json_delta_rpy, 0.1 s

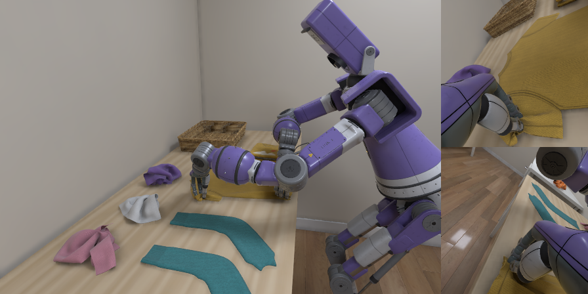R 321 126 816, 0 0 -100, 9 100 0, 0, tips 15 49 120, 21 57 125, 3 55 124, -12 51 122. L 628 195 817, 0 0 -100, -55 84 0, 0, tips 15 -38 125, 21 -51 126, 8 -52 126, -12 -47 122. Base. Camera 268 1154 1333, 27 -91 -30, -96 -28 -3

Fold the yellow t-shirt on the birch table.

{"right": {"position": {"x": -0.2, "y": -1.0, "z": 2.6}, "rotation": {"roll": 0.8, "pitch": -0.1, "yaw": 0.0}}, "left": {"position": {"x": 0.0, "y": -2.2, "z": 5.8}, "rotation": {"roll": 0.0, "pitch": 0.0, "yaw": -0.6}}}
